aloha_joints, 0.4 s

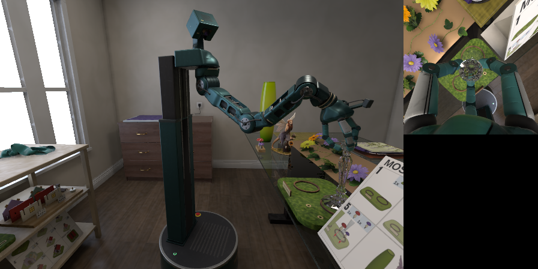R joints 31 55 77 37 -87 125, 664 -270 257, 36 -16 -92, -82 -52 -24, 32, tips 0 -25 152, 22 13 152, -19 11 152. Torso joints 597. Base. Camera 415 -1021 458, -34 91 -24, 94 34 -2
[0.548, 0.958, 1.345, 0.647, -1.511, 2.185, 0.22, 0.000, -0.025, 0.152, 0.022, 0.013, 0.152, -0.019, 0.011, 0.152, 0.597, 0.000, 0.000, 0.000]

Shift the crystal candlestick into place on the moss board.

[0.550, 0.964, 1.306, 0.657, -1.476, 2.165, 0.11, 0.000, -0.010, 0.145, 0.001, 0.000, 0.141, 0.000, 0.000, 0.141, 0.597, 0.000, 0.000, 0.000]
